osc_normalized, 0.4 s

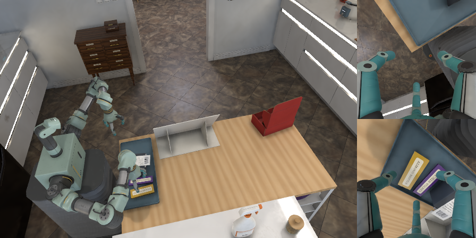R 434 -164 111, 0 0 -100, -9 100 0, 93, tips 0 -55 147, 47 27 146, -47 27 146. L 316 236 176, 0 0 -100, 0 -100 0, 100, tips 0 58 147, 50 -29 147, -50 -29 147. Base. Camera 661 -933 1370, 5 69 -72, 99 -15 -8

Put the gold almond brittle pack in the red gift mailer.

[0.021, 0.005, -0.319, 0.006, -0.010, 0.000, -0.31, 0.000, 0.000, 0.000, 0.000, 0.000, 0.000, 0.000, 0.000, 0.000, 0.000, 0.000, 0.000, 0.000, 0.000, 0.000, -0.42, 0.000, 0.000, 0.000, 0.000, 0.000, 0.000, 0.000, 0.000, 0.000, 0.000, 0.000, 0.000]
